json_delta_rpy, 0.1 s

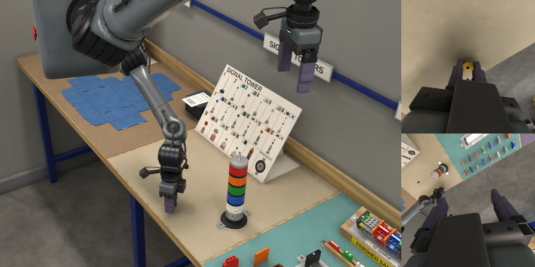R 446 -295 644, 0 0 -100, 0 -100 0, 94. L 240 29 24, 0 1 -100, -52 -86 0, 23. Base. Camera -47 -1212 1160, 24 80 -55, 96 -27 3

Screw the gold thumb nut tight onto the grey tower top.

{"left": {"position": {"x": 3.3, "y": -1.8, "z": 17.9}, "grip": 0.14}}
